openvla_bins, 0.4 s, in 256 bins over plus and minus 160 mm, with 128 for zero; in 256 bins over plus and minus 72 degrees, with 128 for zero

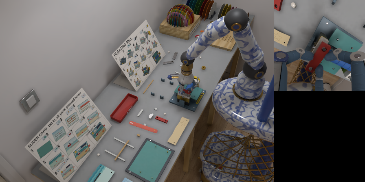R 283 -1 1569, 7 68 73, 51 -65 56, 26, tips 0 -22 133, 17 10 132, -18 10 132. Base. Camera 1290, -9 -67 -73

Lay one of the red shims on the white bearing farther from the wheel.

128 133 133 128 128 128 20 128 128 128 128 128 128 128 128 128 128 128 128
